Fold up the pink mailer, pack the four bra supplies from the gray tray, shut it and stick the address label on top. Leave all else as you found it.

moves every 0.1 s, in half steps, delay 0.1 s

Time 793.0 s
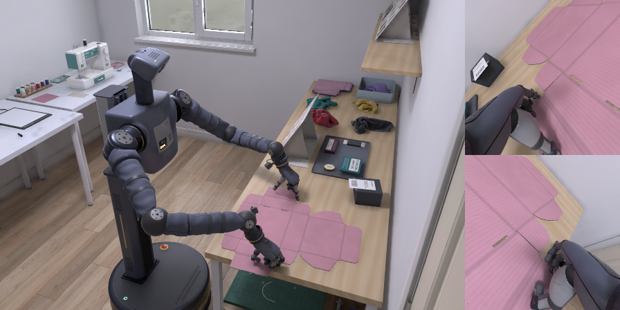C529 R534767521485599502598515485028t516517607i516577608m506544574r490540566l478539560e443701501 L563762629487599507413485547072t515512623i515394624m506456575r490460566l479461560e496719696

R457508511500496502500 L453502515500498502500
R457508511500496504500 L453502513500498502500
R457508511 L453502513502496502500
R459502513500498502500 L457496511502498500500
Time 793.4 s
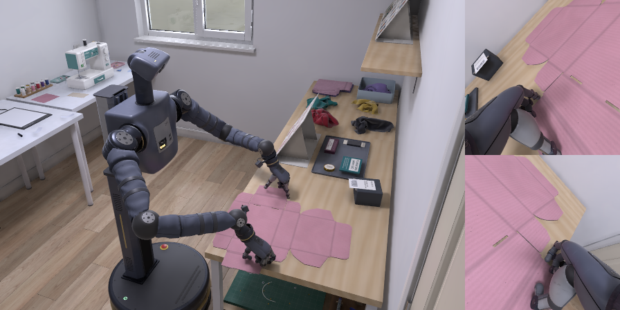C529 R526767524485599502598515487028t516517607i516577608m506544574r490540566l478539560e436701497 L552762632486599507412485546072t515512623i515394624m506456575r490460566l479461560e490721703

R464470518500500498500i500501501e473484479 L471464495500508500500
R467438530497502492500e473476477 L487436475498520500500i500502500
R453444550496506480500i500500499e462490480 L486448451496536498500i500499500
R431472570495508472500 L476478432494552499500i500498499
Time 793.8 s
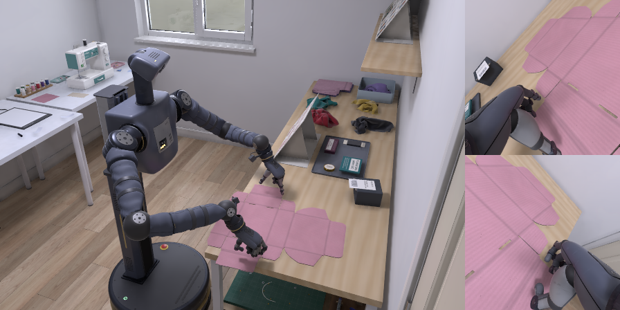C529 R519759529491600500599509486028t516517607i516577609m506544574r490540566l478539560e430699493 L547754630488599508417486554070t515512623i515397624m506456575r490460566l479461560e490719706

R421488581495508470500 L471496425494558499500
R423488583493508471500 L473498423492558497500i500499500
R425490583492510469500 L473500425492558497500
R423490583494510468500e477554525 L473500425492558497500
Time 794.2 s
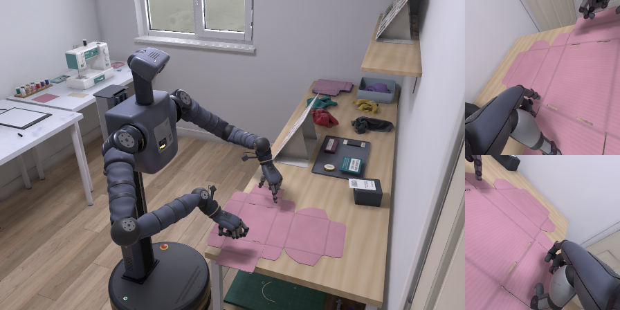C529 R503755547514599495597486480028t516517607i516577608m506544574r490540566l478539560e420704492 L541753613493600507448490585072t515512623i515394624m506456575r490460566l479461560e494719700

R423490583494508468500e482560534 L473500425492558497500
R426496577495508470500e485568546 L471500425494558497500
R442530561495508476500e481564546 L471500425494558497500
R462560541496504484500 L474506429492556497500
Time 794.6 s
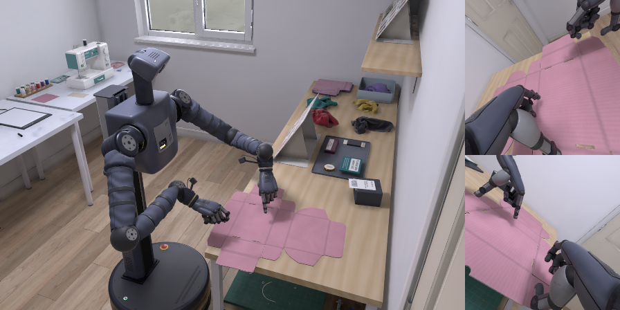C529 R487756565538592489588461474028t516517607i516577608m506544574r490540566l478539560e414721502 L534753594498600504496496600072t515512623i515394624m506456575r490460566l479461560e500719685

R480548520 L480534444494544497500
L486560461496530498500
R500502502500500500500 L492556481498516498500
L498540496
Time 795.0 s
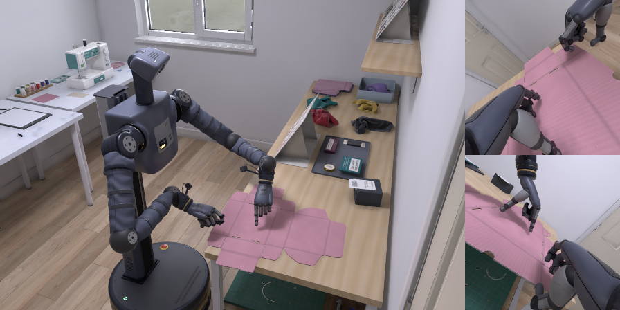C529 R484762567540591488587458474028t516517607i516577608m506544574r490540566l478539560e412724504 L530761585500600501520499598072t515512623i515394624m506456575r490460566l479461560e500720676

L500532502
L500530502
L500532504
hold
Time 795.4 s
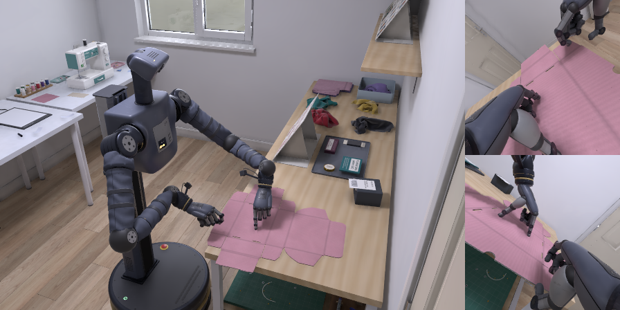C529 R484761568541591488587458474028t516517607i516577608m506544574r490540566l478539560e412724505 L530764584501600499521501598074t515514622i515395624m506456575r490460566l479461560e499722675

Lt500497501
Lt500496502
Li500499500
hold
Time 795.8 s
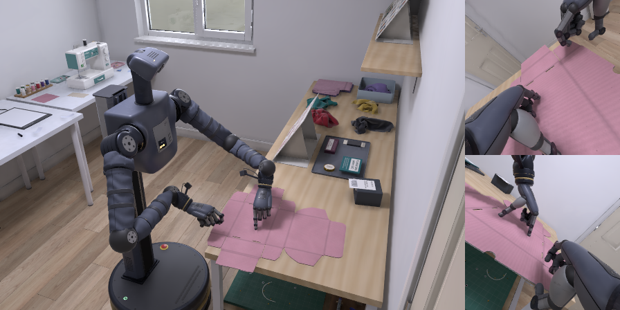C529 R484762568541591488587458474028t516517607i516577608m506544574r490540566l478539560e412724505 L530764584501600499521501598074t515514622i515395624m506456575r490460566l479461560e499722675

R506502497 Lt500495502
R507502495 Lt501495502
R507502495 Lt501494502
Li500498499
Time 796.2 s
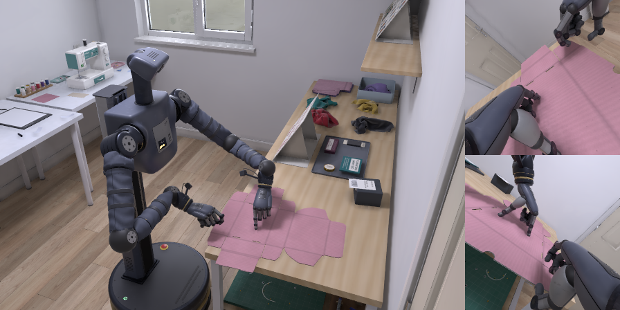C529 R484762567541591488587458474028t516517607i516577608m506544574r490540566l478539560e412724504 L530764584501600499521501598074t515515622i515395624m506456575r490460566l479461560e499722675

Lt501493502
hold
Lt501492502
Lt501492503
Lt501491503
R504512500
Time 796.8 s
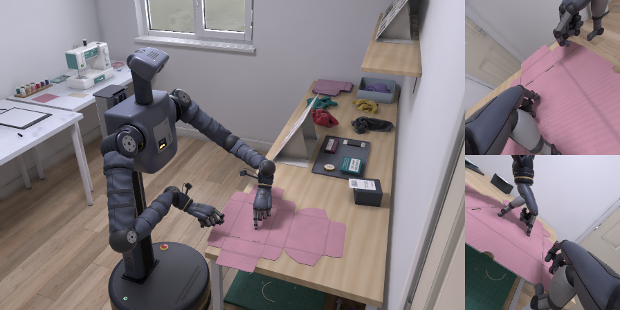C529 R484762567541591488587458474028t516517607i516577608m506544574r490540566l478539560e412724504 L530764584501600499521500598074t515514622i515395624m506456575r490460566l479461560e499722675

R504528500 Lt501490503
R508538497
R513536494 Li501497499
R523526491 Lt501490503
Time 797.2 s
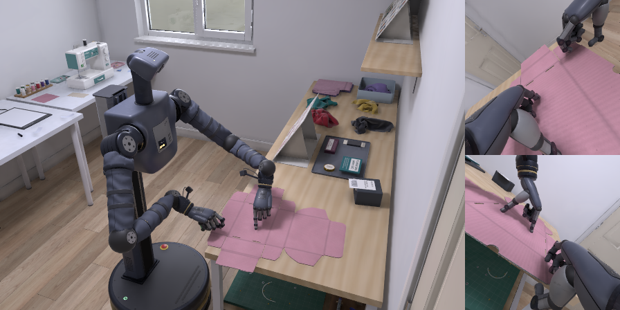C529 R485767567540591488587458474028t516517607i516577608m506544574r490540566l478539560e411725505 L530764584501600499521500598073t515514622i515395624m506456575r490460566l479461560e499722675

R535512490e520496500
R535492492500500500500
R522470501500500496500 Lt500490503
R517456510497500492500 Li500499499
